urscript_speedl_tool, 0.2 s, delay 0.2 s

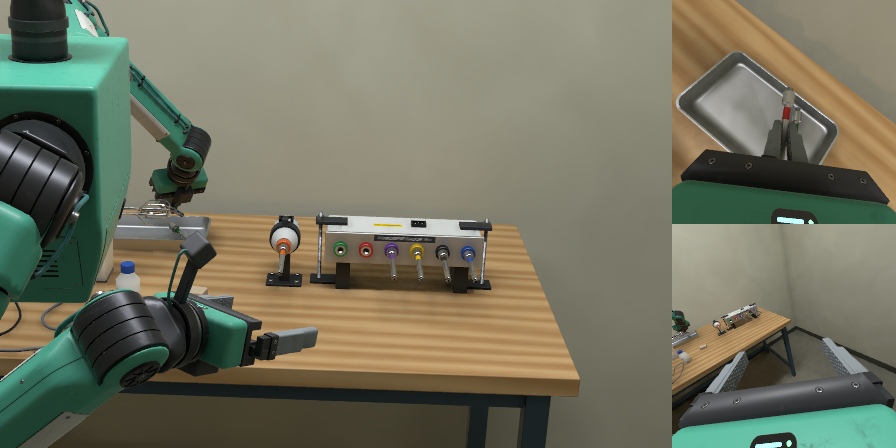R -60 511 1102, 59 25 77, 79 1 -61, 110. L -335 807 2308, -30 80 51, 86 -1 51, 9. Base. Camera 883, 1 34 94, 100 -4 0

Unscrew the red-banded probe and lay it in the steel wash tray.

speedl(in_tool([0.000, 0.000, 0.000, 0.00, 0.00, 0.00]), a=5) # right
rq_move(0) # right
speedl(in_tool([-0.046, -0.003, 0.071, 0.00, 0.00, 0.00]), a=5) # left
rq_move(244) # left
set_base([0.000, 0.000, 0.00])
